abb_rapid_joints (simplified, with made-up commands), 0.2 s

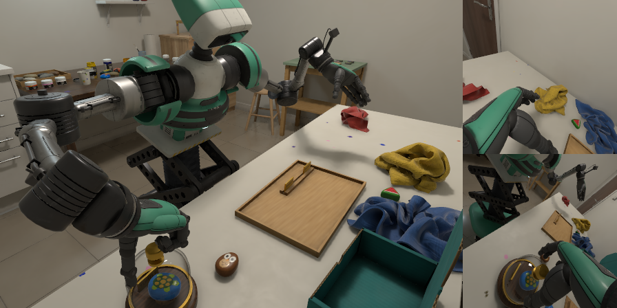R joints 128 76 -106 64 129 -105 -103, 480 -497 109, 1 0 -100, -12 99 0, 86, tips 15 -4 124, 24 97 125, 6 97 125, -10 40 66, -21 40 59. L joints 39 57 7 139 51 -95 109, 522 256 207, 52 -57 -64, -62 -76 18, 96, tips 15 12 123, 21 -106 124, 4 -106 125, -13 -107 122, -28 -104 102. Torso joints 113. Base. Camera 781 -679 469, -55 69 -46, 78 63 0
T_ROB_R: MoveAbsJ [127.7,76.3,-105.9,64.2,128.7,-104.9,-103.2], v10, fine, tool0;
T_ROB_R: g_MoveTo 86.0;
T_ROB_R: Set_thumb [14.8,-3.9,124.2];
T_ROB_R: Set_index [23.6,97.0,125.5];
T_ROB_R: Set_middle [6.2,97.2,125.1];
T_ROB_R: Set_ring [-9.5,40.1,65.9];
T_ROB_R: Set_little [-21.0,39.6,59.4];
T_ROB_L: MoveAbsJ [38.8,56.9,7.3,139.4,51.0,-94.7,108.7], v10, fine, tool0;
T_ROB_L: g_MoveTo 96.0;
T_ROB_L: Set_thumb [15.0,12.0,123.1];
T_ROB_L: Set_index [21.1,-105.6,124.2];
T_ROB_L: Set_middle [4.0,-106.2,125.3];
T_ROB_L: Set_ring [-12.6,-106.9,121.5];
T_ROB_L: Set_little [-28.1,-104.4,102.2];
Set_torso [112.8];
Set_base [0.0,0.0,0.0];

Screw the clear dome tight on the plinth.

T_ROB_R: MoveAbsJ [127.5,76.3,-105.9,64.1,128.6,-104.7,-103.0], v10, fine, tool0;
T_ROB_R: g_MoveTo 85.8;
T_ROB_R: Set_thumb [14.6,-3.9,124.2];
T_ROB_R: Set_index [23.5,96.5,125.5];
T_ROB_R: Set_middle [6.2,97.7,125.1];
T_ROB_R: Set_ring [-9.6,40.2,65.5];
T_ROB_R: Set_little [-20.8,39.5,59.5];
T_ROB_L: MoveAbsJ [38.8,56.9,7.3,139.4,50.9,-94.6,108.7], v10, fine, tool0;
Set_base [-0.2,0.0,0.0];
